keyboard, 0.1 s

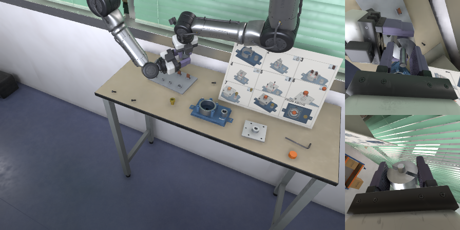R 56 617 953, 91 -18 37, -42 -38 83, 52. L 52 583 934, 1 90 43, 94 -16 30, 34. Base. Camera 798, 0 73 69, 100 0 0

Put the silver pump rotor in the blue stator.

R> x10 L> x34
